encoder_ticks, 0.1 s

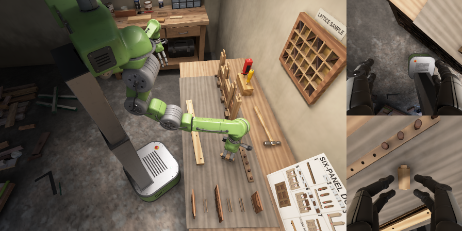R joints 47 -18 62 51 142 115 -113, 351 -489 80, 0 0 -100, -89 -46 0, 42, tips 18 -29 147, 18 29 147, -18 29 146, -18 -29 147. L joints 19 -33 89 56 60 -148 131, 426 315 230, 0 0 -100, 0 -100 0, 126, tips 18 74 147, 18 -74 147, -18 -74 147, -18 74 147. Torso joints 815. Base. Camera -99 -702 989, 31 54 -78, 81 -58 -8
2586,1841,2750,2626,3660,3362,764,42,18,-29,147,18,29,147,-18,29,146,-18,-29,147,2262,1672,3066,2689,2732,364,3542,126,18,74,147,18,-74,147,-18,-74,147,-18,74,147,815,0,0,2048

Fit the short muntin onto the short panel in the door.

2586,1842,2745,2626,3662,3356,767,42,19,-28,146,18,28,146,-18,28,147,-18,-29,147,2262,1672,3066,2689,2732,364,3542,126,18,74,147,18,-74,147,-18,-74,147,-18,74,147,815,0,0,2048
